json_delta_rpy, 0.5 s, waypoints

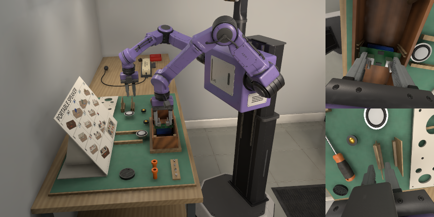R 496 -320 104, 0 0 -100, 94 -34 0, 24. L 444 8 80, 0 0 -100, 94 -34 0, 55. Base. Camera 872 1084 732, -33 -83 -45, -92 39 -4

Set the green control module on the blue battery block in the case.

{"right": {"position": {"x": -0.1, "y": 1.0, "z": -36.1}, "rotation": {"roll": 0.9, "pitch": 0.7, "yaw": 0.0}}, "left": {"position": {"x": 0.0, "y": -0.2, "z": 6.8}, "grip": 0.74}}
